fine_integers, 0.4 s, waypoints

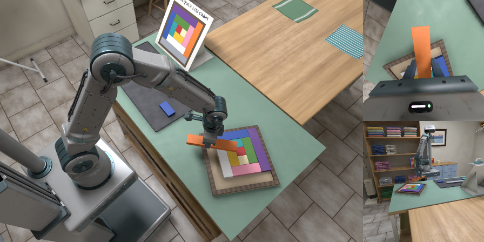R 447 -252 118, 0 0 -100, 83 56 0, 39. Base. Camera 64 -461 973, 38 35 -86, 69 -73 1
44688,-25204,11789,14789,27712,52,3875,0,0,0

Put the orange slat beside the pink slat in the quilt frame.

45224,-41785,12205,10087,29730,37,3386,0,1,1
